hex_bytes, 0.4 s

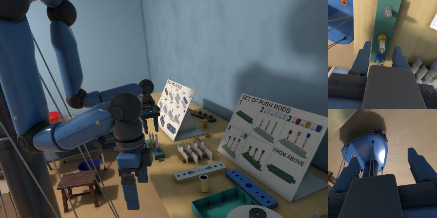R -104 377 509, 0 100 0, -13 0 -99, 94. L -109 459 1094, 0 100 0, 94 0 33, 44. Base. Camera 573, -3 31 95, 100 10 0

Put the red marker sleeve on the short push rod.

800800800800800800000BD079C7E8800800800891800800800
